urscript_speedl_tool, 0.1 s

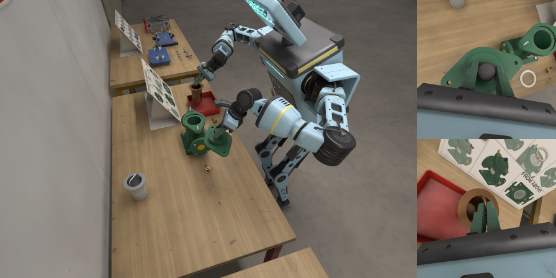R -112 755 1289, -71 70 -6, -64 -60 48, 5. L 6 653 721, -55 83 11, 19 0 98, 31. Base. Camera 1703, -3 69 72, 100 5 0

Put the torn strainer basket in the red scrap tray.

speedl(in_tool([-0.028, -0.044, 0.054, 0.00, 0.00, 0.00]), a=5) # right
rq_move(255) # right
speedl(in_tool([0.000, 0.000, 0.000, 0.00, 0.00, 0.00]), a=5) # left
rq_move(254) # left
set_base([0.000, 0.000, 0.00])
